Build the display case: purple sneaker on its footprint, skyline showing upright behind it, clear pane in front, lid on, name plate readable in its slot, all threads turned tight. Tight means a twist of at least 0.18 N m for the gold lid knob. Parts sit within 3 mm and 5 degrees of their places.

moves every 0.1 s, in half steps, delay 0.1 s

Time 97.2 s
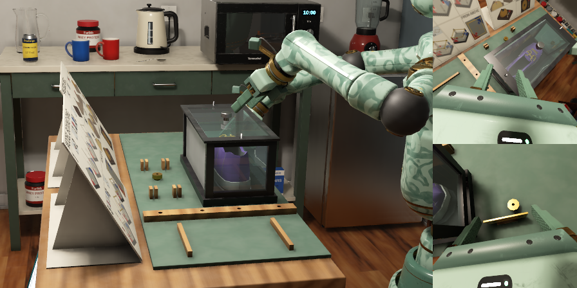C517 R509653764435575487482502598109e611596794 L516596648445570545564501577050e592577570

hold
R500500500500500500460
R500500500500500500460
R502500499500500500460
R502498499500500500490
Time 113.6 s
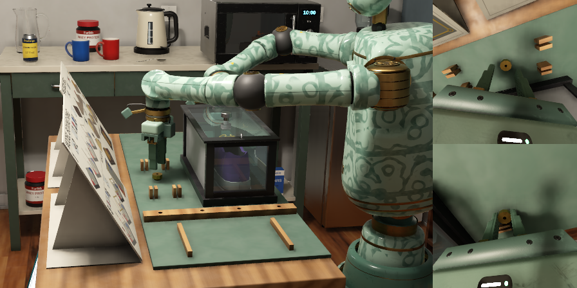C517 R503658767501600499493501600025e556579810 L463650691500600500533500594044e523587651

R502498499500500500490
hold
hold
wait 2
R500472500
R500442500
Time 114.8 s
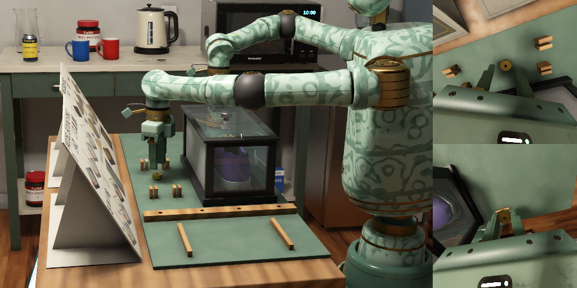C517 R503627764500600499481501598025e558562810 L463650692500600500533500594044e523587651

R494408433500422500500
R492416423500408500500
R492416418500400500500
R494424422500406500500
R495438430500416500500
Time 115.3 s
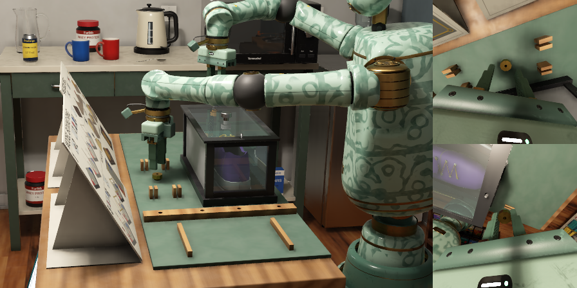C517 R502606747501600499420501560025e554551798 L463650691500600500533500594044e523587651

R496474448500434500500
R497512464500454500500
R497538480500474500500
R499544491498490501500
R501532497
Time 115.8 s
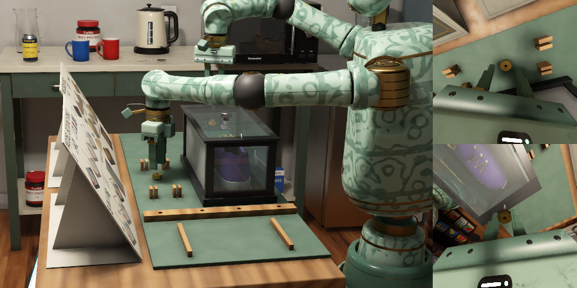C517 R501607736501600500402501519025e550550788 L463650691500600500533500594044e523587651

R502516499500498500500
hold
R503500501500500500500
hold
hold
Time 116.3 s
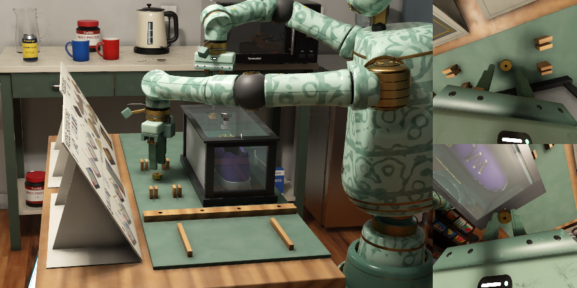C517 R501610736501600500402501518025e550551788 L463650691500600500533500594044e523587651

hold
R500502500
R501508502
R503510501
R503508501
R502508499
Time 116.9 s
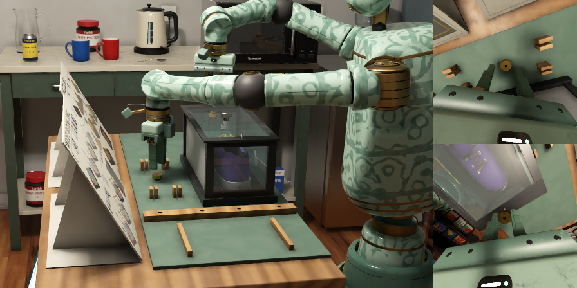C517 R501611736501600499402501519025e550552789 L463650691500600500533500594044e523587651

R502508499
R502508499
R501508502
R501508502
hold
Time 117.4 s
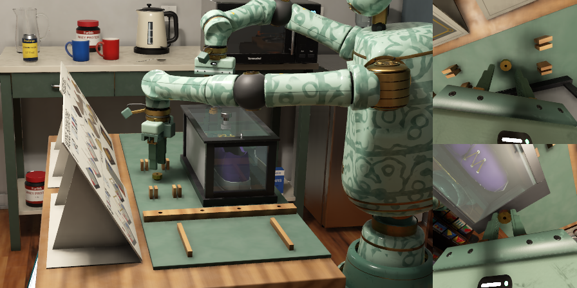C517 R501614736501600499402501519025e549553789 L463650691500600500533500594044e523587651

R502498499
hold
hold
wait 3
L501516502
L502534503502500499500
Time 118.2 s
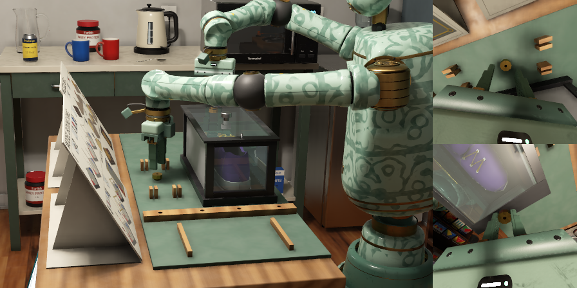C517 R501614736501600500402501519025e549553789 L463651692499600500533500594044e523587651

L504542502
L503536501
L501522502
hold
L502500499
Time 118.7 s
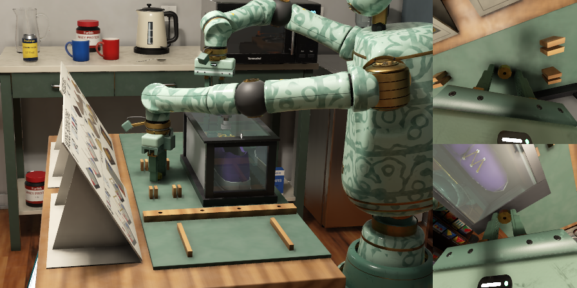C517 R501614736501600500402501519025e549553789 L463659692500600501533499594044e524592654

L501498497500500500460
L501498497500500500460
L501498502500500500464
hold
hold
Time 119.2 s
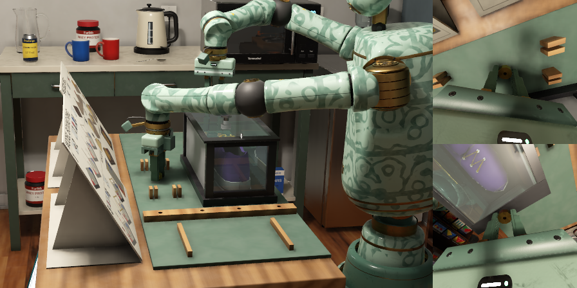C517 R501614736501600500402501519025e549553789 L463659692500600501533499594027e524592654

hold
L502498499
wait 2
L502470499
L500438500
L500402500
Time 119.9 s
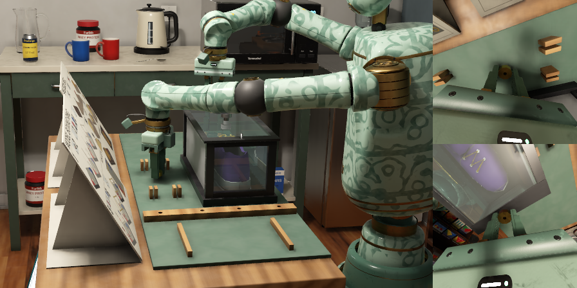C517 R501614736501600500402501519025e549553789 L463656692500600501533499594027e524591654

L503380501
L505366497500498500500
L510368494500496500500
L523378484500486500500
L539394471499474498500
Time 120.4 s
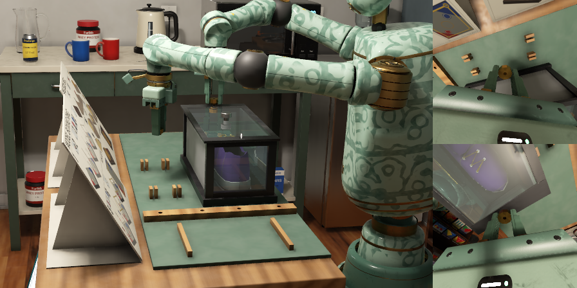C517 R501614736501600500402501519025e549553789 L464624691499600501531499595027e523573649

L564422451499456498500
L586448438501442497500
R501498497 L602464425501432497500e522498371
L606468421501428497500
L608470419499426498500
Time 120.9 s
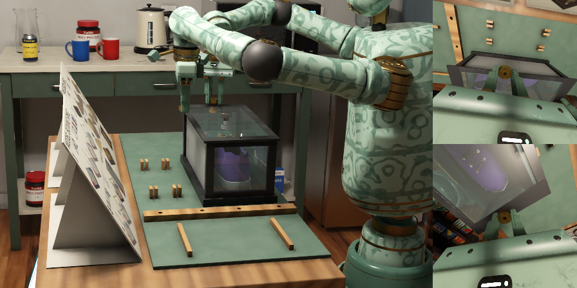C517 R501614736501600500402501519025e549553789 L484607677499600501484498599027e527564623

L609470421498426497500
L607472422500428496500
L600480426501432497500
L583504440499442498500
L562530455498456497500
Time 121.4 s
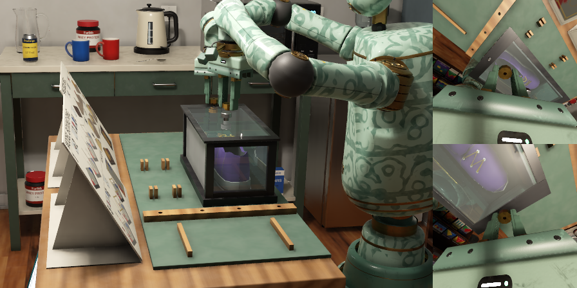C517 R501614736501600500402501519025e549553789 L512600656498600501425498566027e542567593

L537548472498474497500
L518550487499488498500
L507536496
L503518501
hold
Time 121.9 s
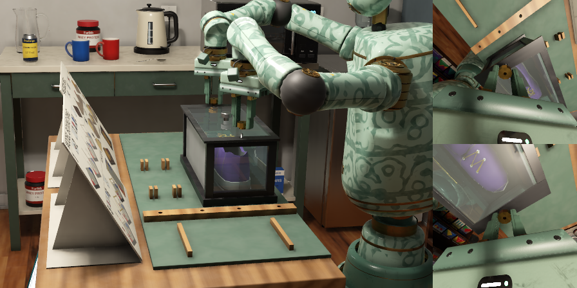C517 R501614736501600500402501519025e549553789 L517610652500600500417500556027e545573588

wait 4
L502500499
hold
hold
hold
L501502502
L500506500502500499500
L500508500
L502508499
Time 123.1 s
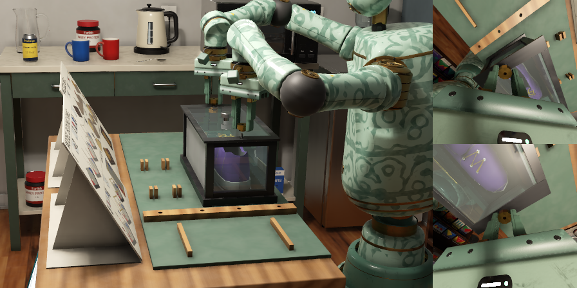C517 R501614736501600500402501519025e549553789 L517611653500600501417500556027e545574588

L502508499501500502500
L500510500
L500508500
L502508499
L503508501
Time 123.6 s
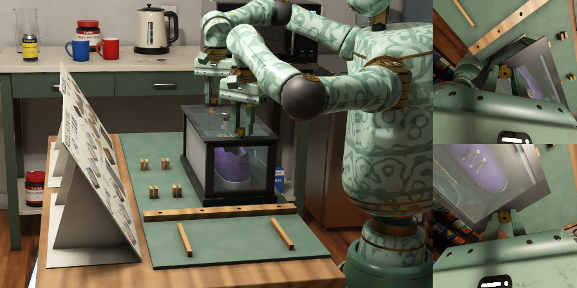C517 R501614736501600500402501519025e549553789 L517614653500600502417499556027e546575587

hold
L502498499
hold
hold
hold
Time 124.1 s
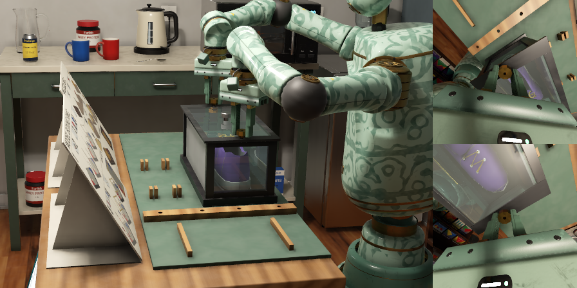C517 R501614736501600500402501519025e549553789 L517615653500600502417499556027e546576587

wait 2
R502498499500544500500 L502498499500550500500
R502498499500588500500 L502498499500598500500
R502498499500606500500 L502498499500620500500
R502498499500606500500 L502500499500620500500
R502498499501608502500 L501500497500620500500
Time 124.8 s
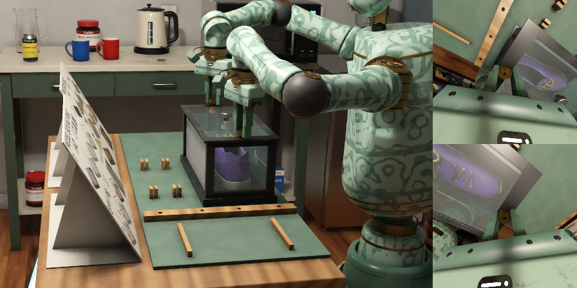C517 R501614736501600500429501571025e549554789 L517615653500600502471499596027e546573586

R502498499501608502500 L499500498501620502500
R500498500500608500500 L499500498501618502500
R500498500500610500500 L500500500501622502500
R500498500501608502500 L500500500501622502500
R500498500501606502500 L500500500501620502500
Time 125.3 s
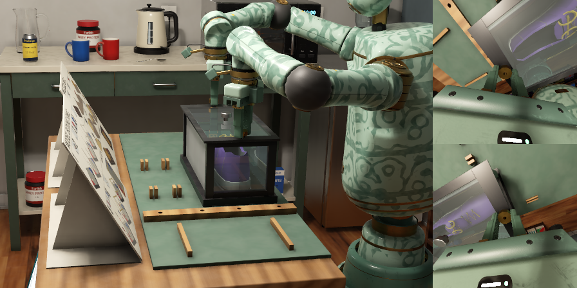C517 R501614736501600499521501598025e548556790 L517615652499600501572499569027e547569586

R500498500500608500500 L500500500501620502500
R500498500500608500500 L498500501501620502500
R502498499502608499500 L500500500500622500500
R502498499502608499500 L501500502501620502500
R502498499500608500500 L501500502501620502500
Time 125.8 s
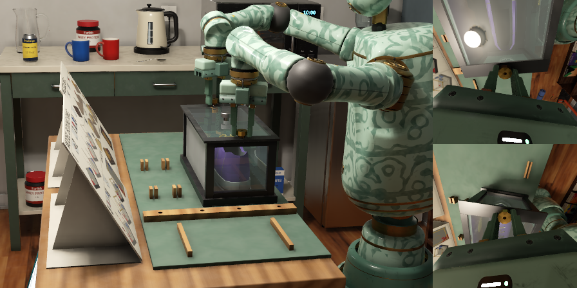C517 R501614736501600499593500537025e548559790 L517615652499600501594501467027e548566586

R502498499500608500500 L501500502501622502500
R502498499500608500500 L501500502501620502500
R502498499500608500500 L501500502501622502500e506484501
R502498499500606500500 L504500502503620501500
R501498502500600500500 L504500502503612501500
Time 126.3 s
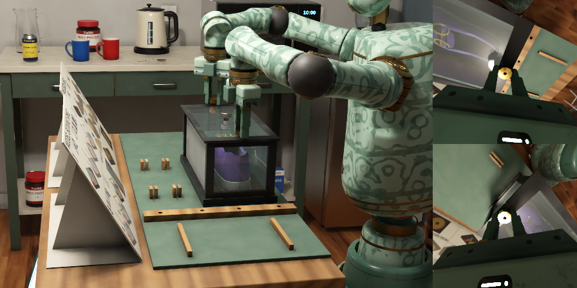C517 R501614736501600500587499451025e547561790 L516615653500600502523502403027e548563587

R501498502500564500500 L503500501501572502500
R503498501500524500500
hold
R502498499
hold
R502498499500498500513 L503500501500500500511
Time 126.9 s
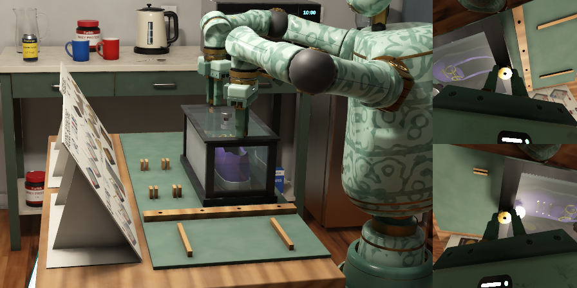C517 R500614736501600500554499416025e547562791 L517615653499600502470502405027e549562587

R503498501500492500500 L503500501500492500500
R503498501500480500500 L503500501502478499500
R503500501500440500500 L500498500502440499500
R500500500500402500500 L499498498500402500500
R500498500500384500500 L501498497500382500500
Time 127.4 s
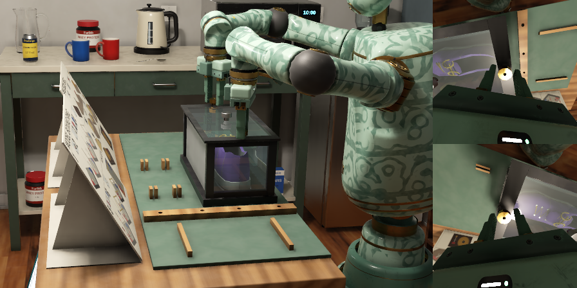C517 R501614736501600500577499437038e547561791 L517615653500600502500502400038e549563586

R502498499500380500500 L502500499499380498500
R504498500502378499500 L502500499499380498500
R501498502500378500500 L500500500500378500500
R501500502500378500500 L502498499500378500500
R503498501500378500500 L503498501500378500500e498504501
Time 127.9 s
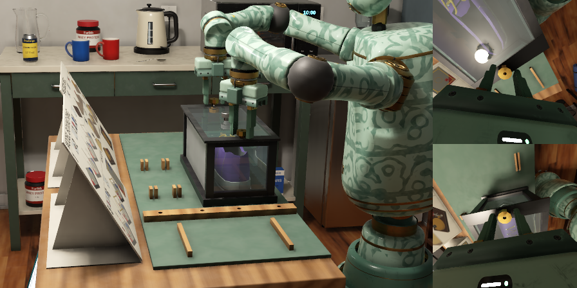C517 R501614736501600500595499530038e548558790 L517615652499600502584502445038e548566586

R502498499500378500500 L503500501500380500500
R500498500500380500500 L503500501499380498500
R500500500500378500500 L502500499499378498500
R501498502500380500500 L500498500500380500500
R501498502500378500500 L503498501500378500500
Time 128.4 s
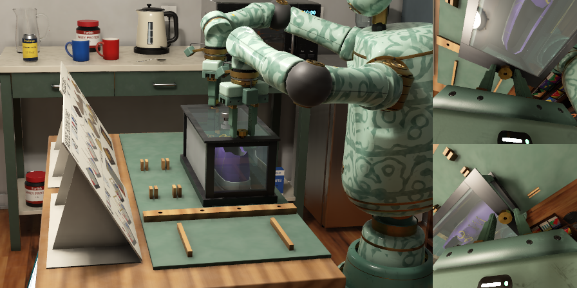C517 R501614736500600500504500600038e549555789 L517615652500600501580500560038e547569586

R501498502500378500500 L503500501500378500500
R502500499500380500500 L501500502500380500500
R500500500500380500500 L500500500500380500500
R500498500500378500500 L501498502499378498500
R500498500499380498500 L503498501499380498500
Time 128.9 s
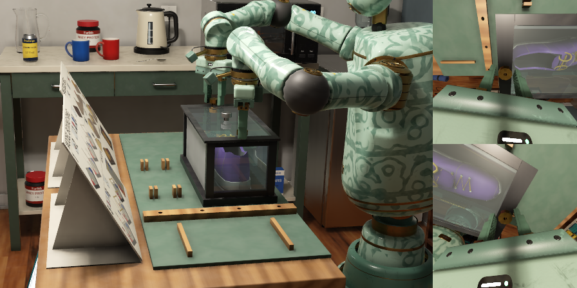C517 R501614736500600500418500557038e549554789 L517615652499600502492498600038e546573586

R502498499501380497500 L501500502500380500500
R503498501500380500500 L500500500500380500500
R503498501500378500500 L500500500500378500500
R501500502500378500500 L502498499502378499500
R500500500500378500500 L503498501501378497500
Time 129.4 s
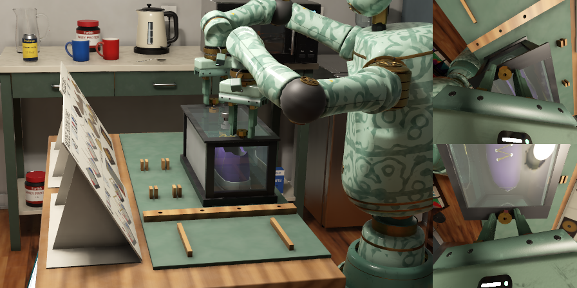C517 R501614736501600499412500452038e549552788 L517615653499600501407499537038e545578587

R502498499500380500500 L500500500499380498500e497512502
R502498499500380500500 L500500500499380498500
R500498500501386497500 L501498502500386500500
R500498500502426499500 L501500502500428500500
R502500499500472500500 L500500500500474500500
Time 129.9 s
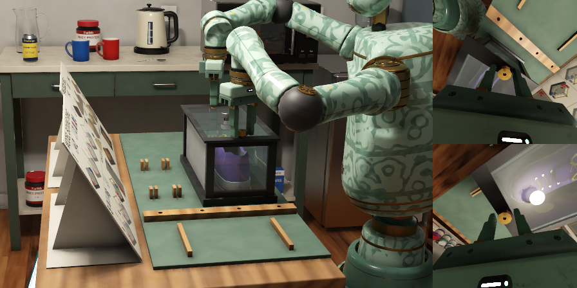C517 R501614736501600500509500400038e550551787 L517615653500600502429501430038e544583588

R503500501
L502498499500500500500
hold
hold
hold
hold
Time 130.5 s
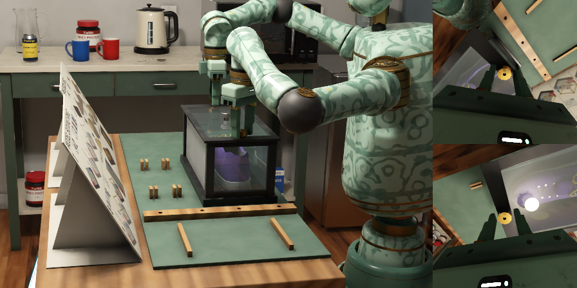C517 R501614736501600500514500401038e550551788 L517615653500600502432501426038e544583588

hold
R503500501500508500477 L503498501500508500477
R503500501500522500500 L501498502500522500500
R501498502500560500500 L500500500500560500500
R500498500500600500500 L500500500501598502500
R500498500501618502500 L502500499501616502500
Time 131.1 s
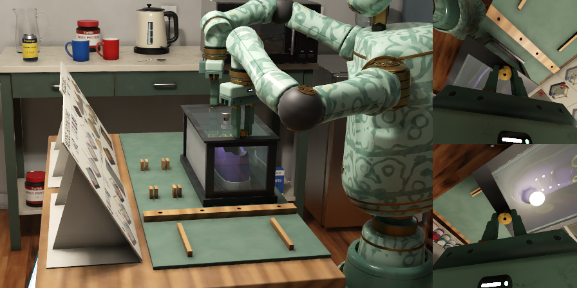C517 R501614736501600499483500401027e550551788 L517615653500600502413501450025e544581588

R500498500501622502500 L502500499501620502500
R501498502501622502500 L500500500501620502500
R501498502501622502500 L501500502499620503500
R501498502500622500500 L500500500499620503500
R502498499500622500500 L502500499501620502500
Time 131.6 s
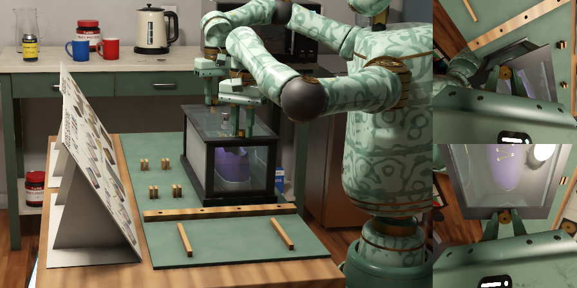C517 R501614736501600499402501482027e549553789 L517615653500600501423499563025e545575587

R502498499501622502500 L502500499501620502500
R502498499501624502500 L502500499501622502500
R503498501501622502500 L501500502501622502500
R503498501501620502500 L501500502501620502500
R503498501501620502500 L502500499501618502500
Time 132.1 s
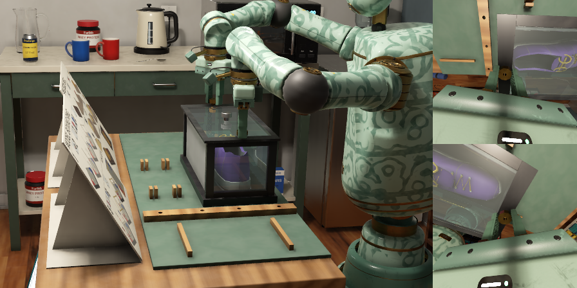C517 R501614736501600500441501580027e549554789 L517615653500600501522499598025e546571587

R503498501501622502500 L502500499503620501500
R503498501500622500500 L502500499503620501500
R503498501500622500500 L501500502501620502500
R503498501500622500500 L501500502500620500500
R502498499502618499500 L501500502500616500500
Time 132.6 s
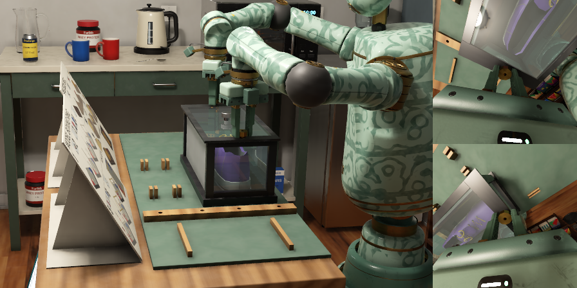C517 R501614736500600499546501589027e548557790 L517615653499600501597501525025e547568586

R502498499502588499500 L503500501502588499500
R502498499503558501500 L502500499502558499500
R503498501500544500500 L502500499502542499500
R503498501500540500500 L503500501502540499500
R503498501500540500500 L501500502500540500500
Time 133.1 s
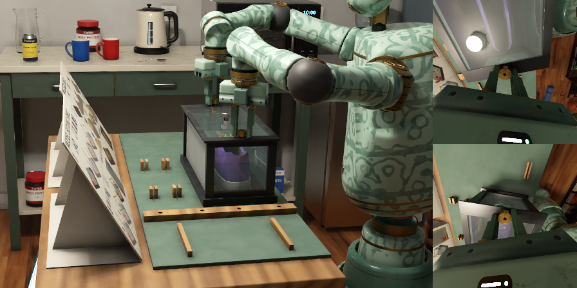C517 R501614736501600499588500548027e548558790 L517615653499600502595501468025e548566586

R502498499500546500500 L501500502500544500500
R502498499500574500500 L502500499502572499500
R502498499500602500500 L502500499502602499500
R502498499500616500500e497506499 L502500499500616500500e504484500
R502498499500620500500 L501500502500618500500
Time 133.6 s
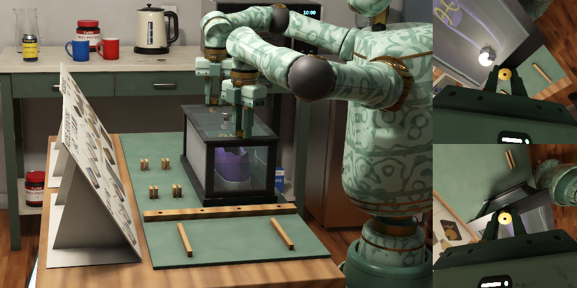C517 R501614736500600500599500486027e548559790 L517615653499600502557502418025e548565586

R502498499500622500500 L503500501500618500500
R502498499500614500500 L502500499501612502500
R501498502500572500500 L502500499502572499500
R501498502500526500500
L501500502500504500500
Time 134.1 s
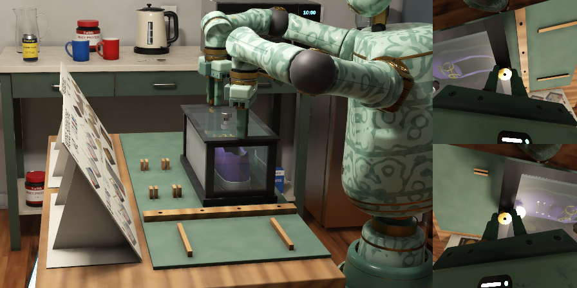C517 R501614736500600500553500415027e547562791 L517615653500600502475502403025e549562586

R502498499
R502498499500498500511 L502500499502500499513
R502498499500492500500 L502500499502492499500
R502498499500478500500 L502500499500478500500
R500500500502440499500 L500500500500440500500
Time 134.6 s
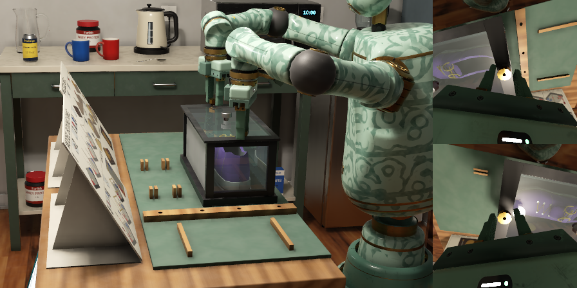C517 R501614736500600500556499417038e547562791 L517615653500600502479502402038e549562586

R500500500502402499500 L500500500500402500500
R500498500499384498500 L500500500500384500500
R503498501499380498500 L503498501500380500500
R503500501500378500500 L503498501500380500500
R502500499500378500500 L502500499500380500500e498506501
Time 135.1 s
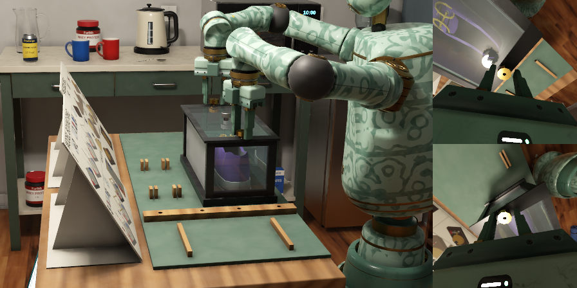C517 R501614736501600500600499495038e548559790 L517616653499600502566502425038e548565586

R500498500500380500500 L500500500500380500500
R500498500500378500500 L500498500500380500500
R503500501500378500500 L501498502502378499500
R500500500500378500500 L501500502502378499500
R500498500500380500500 L502500499499380498500
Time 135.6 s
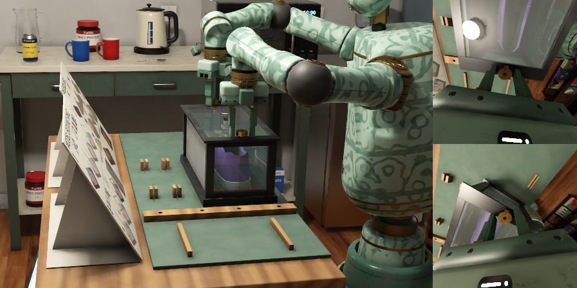C517 R501614736500600500538500592038e548556789 L517616653499600502594500535038e548568586

R502498499500378500500 L502498499499380498500
R503498501500380500500 L500498500500380500500
R503498501499378498500 L501498502500378500500
R501498502499378498500 L503500501499380498500
R500500500500378500500 L503500501499380498500
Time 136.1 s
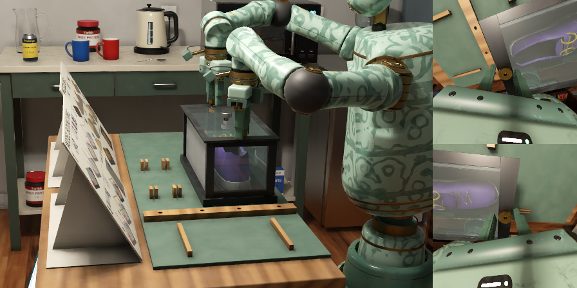C517 R501614736501600500443501582038e549554789 L517615653499600502521499598038e547572586

R500500500500380500500 L500500500500380500500e498508501
R500498500500380500500 L500498500500380500500
R501498502500378500500 L502498499500378500500
R503500501499378498500 L503500501499380498500
R502500499499380498500 L501500502501382497500
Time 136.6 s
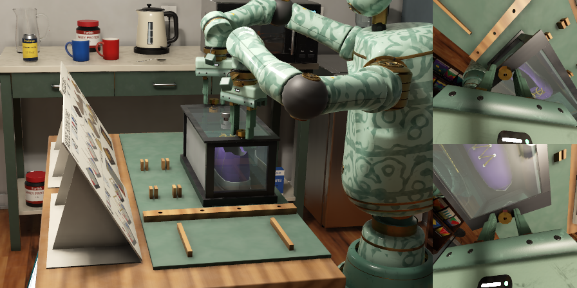C517 R501614736500600500401500485038e549552788 L517616653499600502422499563038e546575587

R500498500500378500500 L500498500500378500500
R500498500500378500500 L500498500500378500500
R502498499500380500500 L503500501499380498500
R503498501500380500500 L501500502501382497500
R503500501500388500500 L500500500500390500500
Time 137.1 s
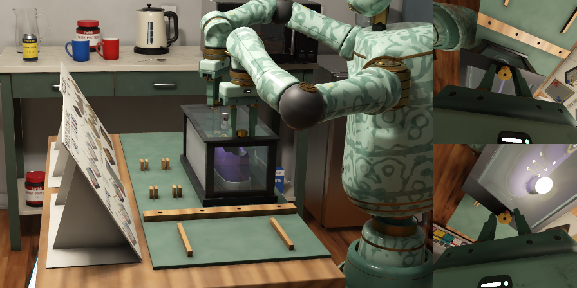C517 R501614736501600499480499402038e550551788 L517616653500600502414501449038e545581588

R500500500502428499500 L502498499500430500500
R500498500 L502498499500472500500
R502498499500496500500
hold
R501500502500502500477 L501500502500502500477
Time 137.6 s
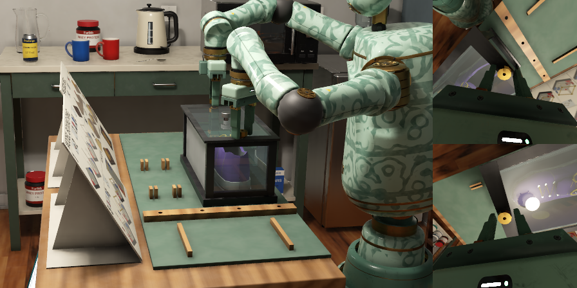C517 R501614736501600500512500401038e550551788 L517615652500600502434501425038e544583588

R500500500500508500500 L501500502500510500500
R500500500500522500500 L502500499500524500500
R502500499500560500500 L502500499500560500500
R502500499500598500500 L502500499500598500500
R500500500500618500500 L502500499500616500500
